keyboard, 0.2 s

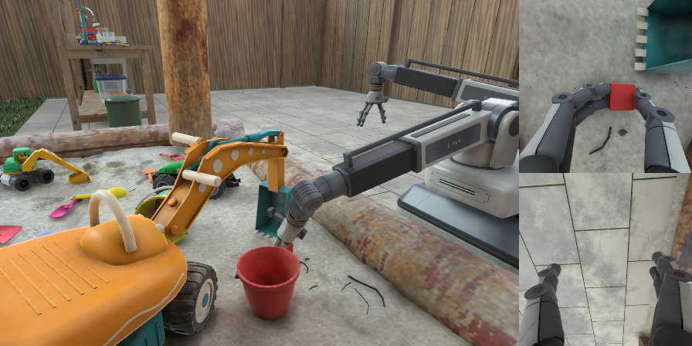R 547 333 1606, 0 100 0, -91 0 -42, 126, tips 0 -75 146, 12 74 147, -12 74 147. L 68 570 865, -22 90 38, 60 -18 78, 33, tips 0 49 152, 12 -1 141, -12 -2 141. Camera 601, 0 35 94, 100 0 0

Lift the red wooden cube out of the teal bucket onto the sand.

L> d1 f1 x15 thumb 0 2 0 index 0 -2 1 middle 0 -2 1
